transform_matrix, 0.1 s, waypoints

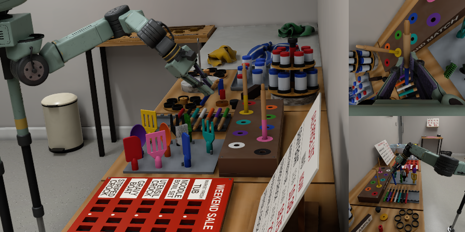R 840 -128 165, 64 12 -76, -53 -65 -55, 13. Base. Camera 948 -1878 655, -12 94 -31, 99 10 -8
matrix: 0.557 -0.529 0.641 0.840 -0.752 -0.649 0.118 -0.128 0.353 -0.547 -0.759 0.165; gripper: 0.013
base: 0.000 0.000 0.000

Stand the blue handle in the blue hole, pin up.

matrix: 0.408 -0.146 0.901 0.962 -0.224 -0.973 -0.056 -0.198 0.885 -0.179 -0.430 0.203; gripper: 0.000
